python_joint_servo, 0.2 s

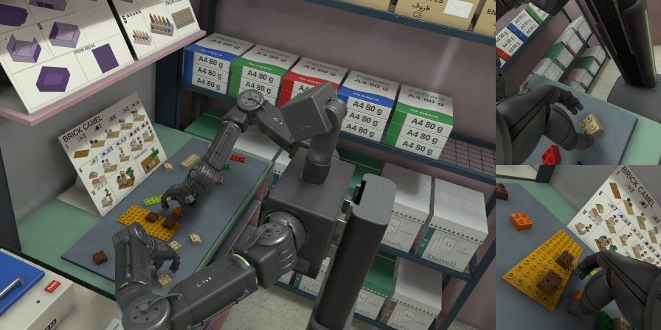R joints 102 28 -122 120 46 -69 109, 477 -63 65, 0 0 -100, 100 -3 0, 44, tips 12 11 104, 20 67 105, 6 68 105, -8 34 52, -18 33 48. L joints 69 65 -84 117 111 -67 -71, 365 179 60, 0 0 -100, 42 91 0, 43, tips 13 -11 104, 20 -67 106, 5 -67 105, -8 -33 55, -18 -33 50. Torso joints 737. Base. Camera -49 920 1024, 24 -80 -56, -92 -38 14
right.servo_j([1.778, 0.485, -2.123, 2.097, 0.806, -1.211, 1.906])
right.gripper.move(0.044)
right.move_thumb(0.012, 0.011, 0.104)
right.move_index(0.020, 0.067, 0.105)
right.move_middle(0.006, 0.068, 0.105)
right.move_ring(-0.008, 0.034, 0.052)
right.move_little(-0.018, 0.033, 0.048)
left.servo_j([1.208, 1.126, -1.473, 2.048, 1.937, -1.166, -1.239])
left.gripper.move(0.043)
left.move_thumb(0.013, -0.011, 0.104)
left.move_index(0.020, -0.067, 0.106)
left.move_middle(0.005, -0.067, 0.105)
left.move_ring(-0.008, -0.033, 0.055)
left.move_little(-0.018, -0.033, 0.050)
torso.move(0.737)
base.move(0.000, 0.000, 0.000)

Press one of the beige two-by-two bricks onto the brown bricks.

right.servo_j([1.832, 0.695, -2.177, 2.168, 0.777, -1.146, 1.802])
right.move_middle(0.005, 0.068, 0.105)
right.move_ring(-0.008, 0.034, 0.053)
right.move_little(-0.018, 0.034, 0.048)
left.servo_j([1.210, 1.127, -1.472, 2.049, 1.938, -1.167, -1.238])
left.move_thumb(0.013, -0.012, 0.105)
left.move_middle(0.005, -0.068, 0.105)
